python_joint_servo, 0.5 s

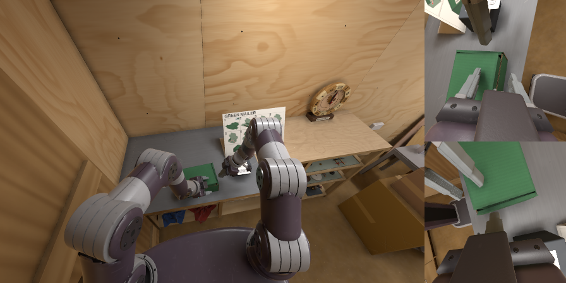R joints 10 47 33 82 -123 -35 33, 461 -153 1000, 4 49 -87, 99 -10 -1, 0. L joints -27 31 63 79 -32 -34 -34, 418 -65 997, 37 -52 -77, -91 -5 -41, 63. Torso joints 921. Base. Camera 22 -17 1795, 65 -13 -75, -19 -98 0
right.servo_j([0.182, 0.828, 0.575, 1.426, -2.140, -0.613, 0.572])
right.gripper.move(0.000)
left.servo_j([-0.464, 0.540, 1.107, 1.378, -0.561, -0.599, -0.599])
left.gripper.move(0.063)
torso.move(0.921)
base.move(0.000, 0.000, 0.000)

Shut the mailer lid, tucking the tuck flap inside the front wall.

right.servo_j([0.242, 0.726, 0.560, 1.521, -2.211, -0.641, 0.588])
left.servo_j([-0.472, 0.578, 1.116, 1.352, -0.545, -0.609, -0.607])
left.gripper.move(0.066)
